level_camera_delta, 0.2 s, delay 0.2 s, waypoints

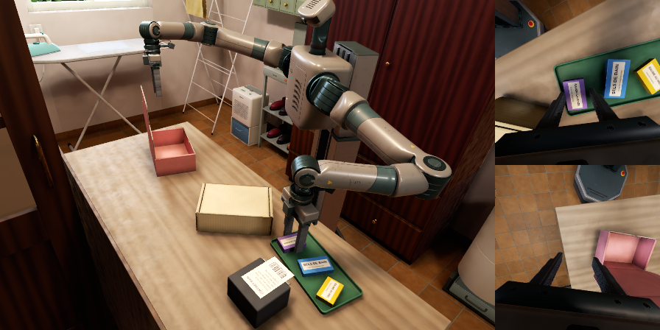R -375 564 1417, 7 99 -16, 36 -17 -92, 75. L 182 739 708, 1 100 0, 37 0 -93, 60. Base. Camera 767, 3 55 83, 100 -6 0

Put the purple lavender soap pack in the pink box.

R500500500500500500500 L503507492500500500500 B500500500
